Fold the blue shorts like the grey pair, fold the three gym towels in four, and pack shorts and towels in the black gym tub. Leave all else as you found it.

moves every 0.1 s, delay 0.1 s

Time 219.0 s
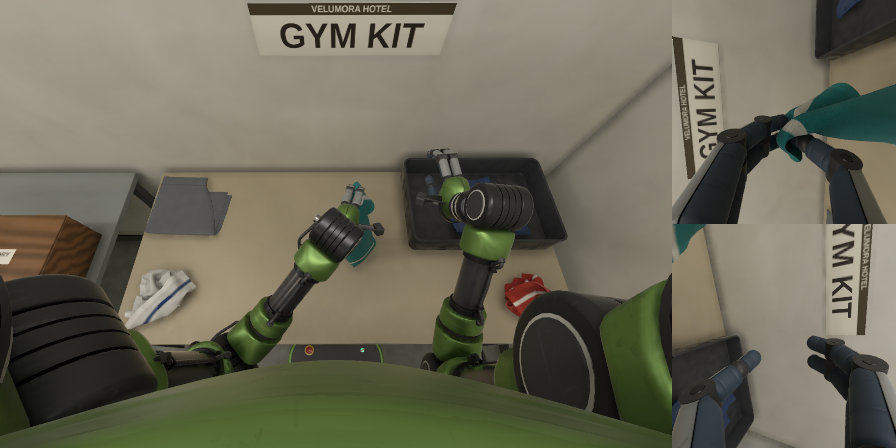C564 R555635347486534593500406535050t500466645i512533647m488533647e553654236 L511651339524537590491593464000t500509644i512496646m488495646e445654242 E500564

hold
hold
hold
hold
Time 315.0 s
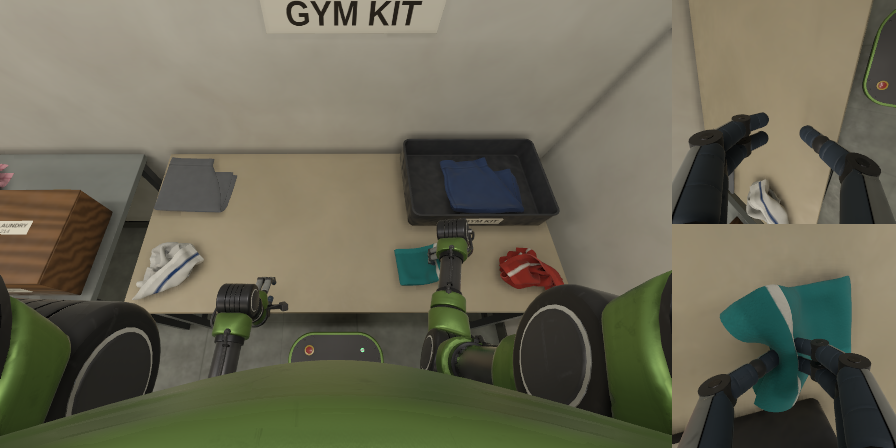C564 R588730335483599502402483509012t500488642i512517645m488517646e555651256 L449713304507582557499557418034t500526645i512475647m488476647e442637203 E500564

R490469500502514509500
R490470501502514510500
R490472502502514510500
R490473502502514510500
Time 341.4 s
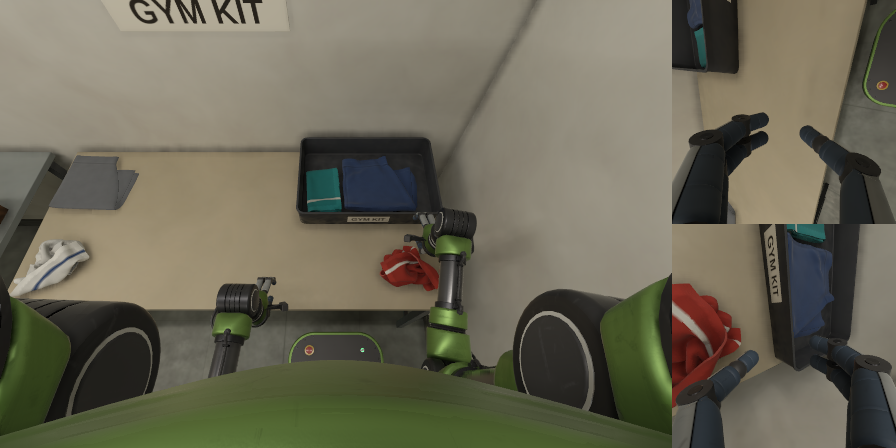C564 R567705343493576564499436576055t500463646i512536647m488535647e555655236 L452718297507582557500557418034t500526645i512475647m488476647e445642196 E500564

L518501516503510500500t500491497i500507498m500508498
L523502520504513500500t500482493i500515495m500515495
L527504524504515499500t500501501i500500501m500499501
L531505527505517499500t500507503i500496502m500495502
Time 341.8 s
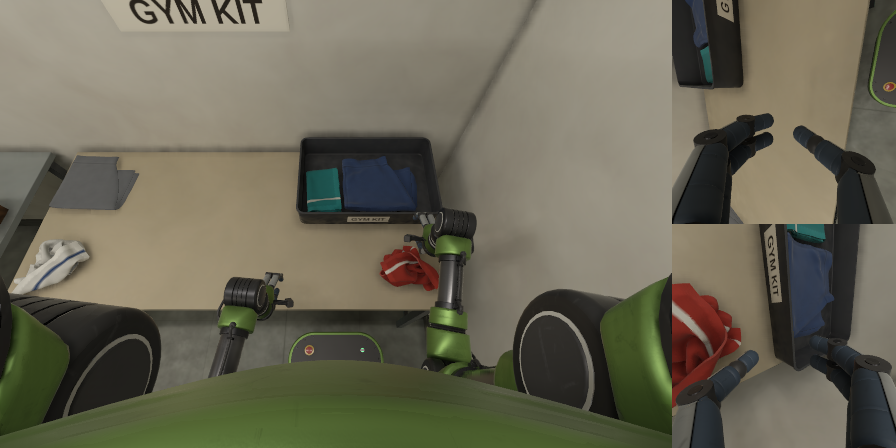C564 R567705343493576564499436576055t500463646i512536647m488535647e555655236 L457718303513580559491560420015t500515643i512483645m488484645e441644201 E500564

L534506529505519499500
L536507528505520499500
L537508526505521499500
L537509523506521499500
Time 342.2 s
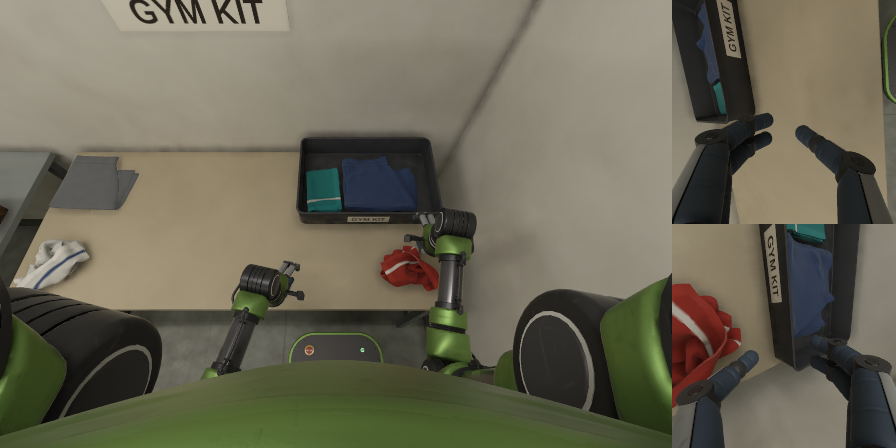C564 R567705343493576564499436576055t500463646i512536647m488535647e555655236 L467720311525577559477564426024t500521645i512480646m488480647e438649210 E500564

L537509521506520500500
L536510518506520500500
L536510515505520499500
L536511512504521497500
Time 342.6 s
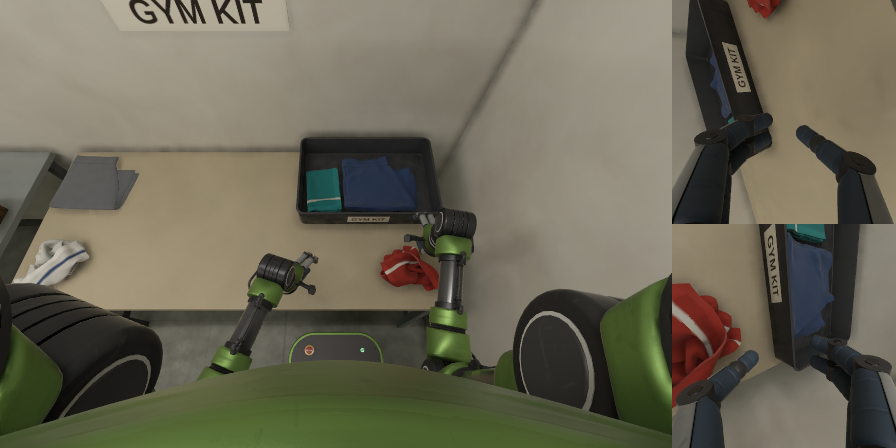C564 R567705343493576564499436576055t500463646i512536647m488535647e555655236 L482724320541573556459569440026t500522645i512479647m488479647e438652220 E500564

L536512510503521496500
L534514508503520496500
L534516508503520495500
L534518507503520495500
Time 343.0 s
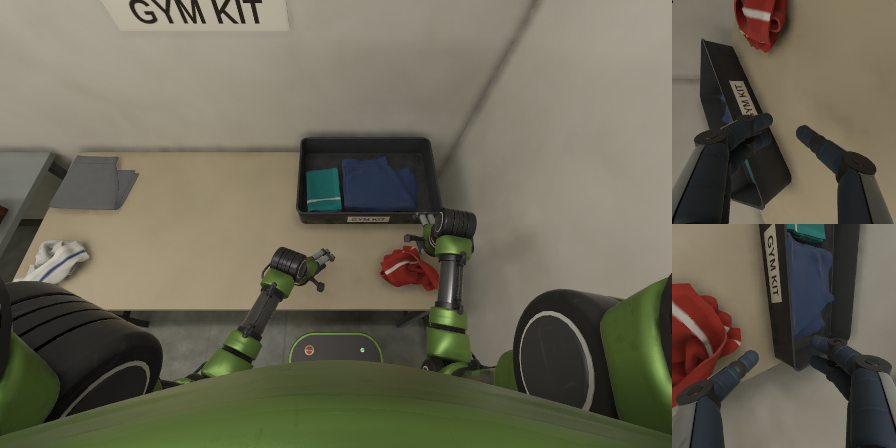C564 R567705343493576564499436576055t500463646i512536647m488535647e555655236 L495728324556569547448573455026t500522645i512479647m488479647e440654229 E500564

L534519507503521495500
L534520506503521495500
L535520505503520495500
L537521505502520495500
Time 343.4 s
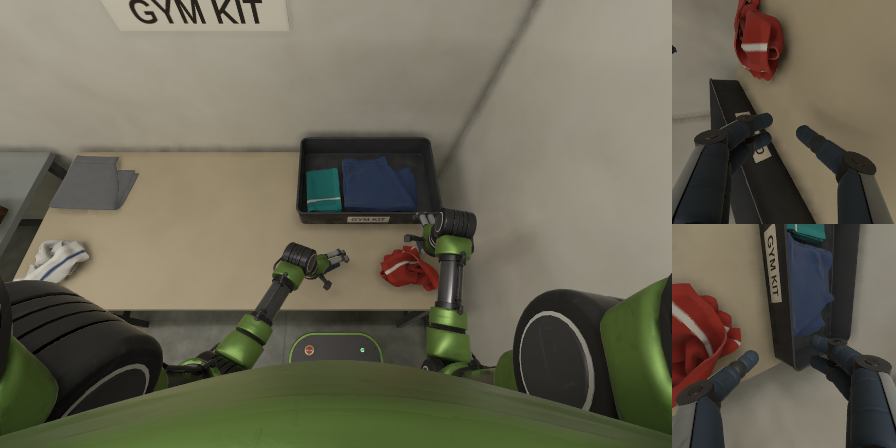C564 R567705343493576564499436576055t500463646i512536647m488535647e555655236 L507734326570563534444577471026t500522645i512479647m488479647e444655239 E500564

L538520504502520496500
L538518503502518497500
L537516502502515497500
L534514501501511498500
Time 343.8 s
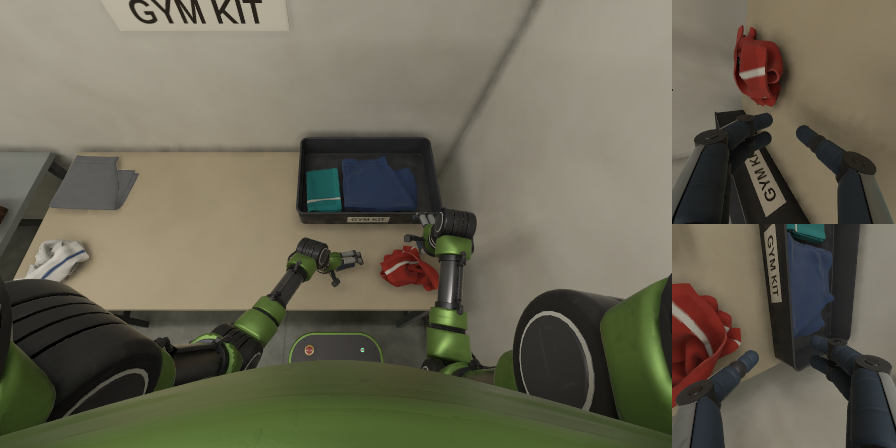C564 R567705343493576564499436576055t500463646i512536647m488535647e555655236 L520742328579559518443581486026t500522645i512479647m488479647e450655252 E500564

L530511500500508499500
L524508500500506500500
L518506500500504500500
L511503500
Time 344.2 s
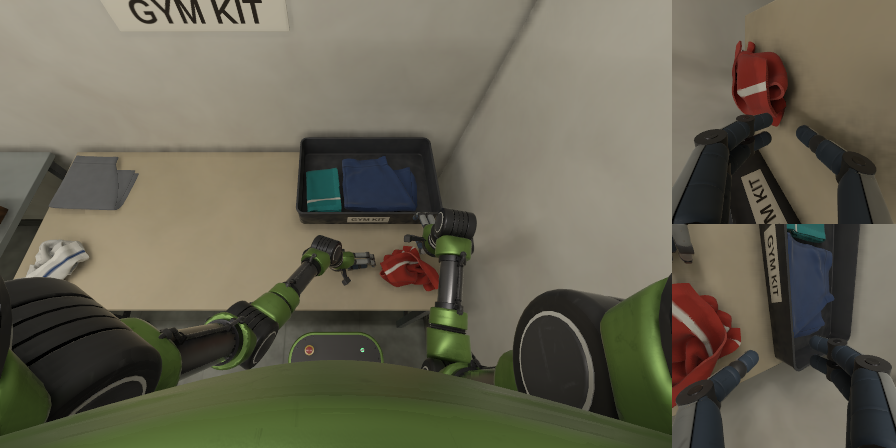C564 R567705343493576564499436576055t500463646i512536647m488535647e555655236 L531746328582557509443582493026t500522645i512479647m488479647e457653262 E500564

L505501499500501500500
hold
hold
hold
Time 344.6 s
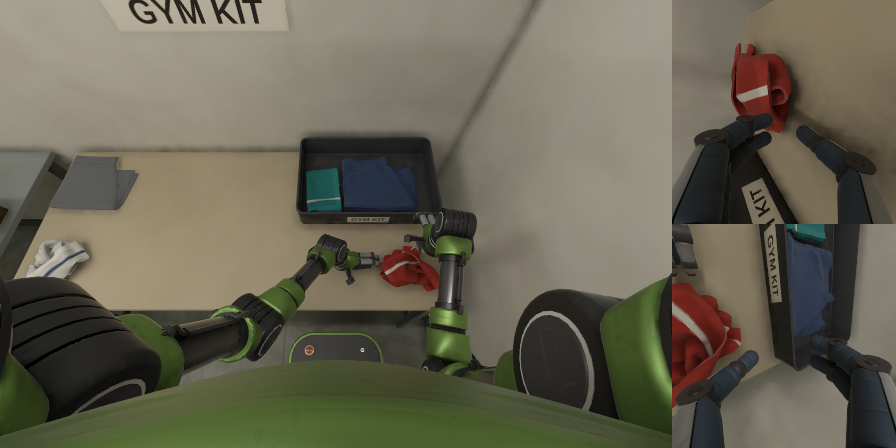C564 R567705343493576564499436576055t500463646i512536647m488535647e555655236 L534747328582557507443582495026t500522645i512479647m488479647e459653264 E500564

L499500499
hold
L502500499
L505500499
L510501499
L513501499
L516501499
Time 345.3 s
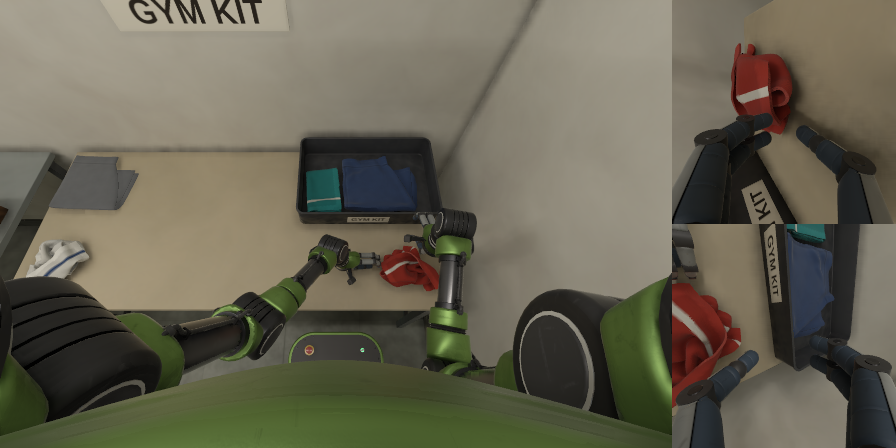C564 R567705343493576564499436576055t500463646i512536647m488535647e555655236 L535747328582557507443582495026t500522645i512479647m488479647e460652265 E500564

L516500499500500501500
L516499499
L515497499
L514495500
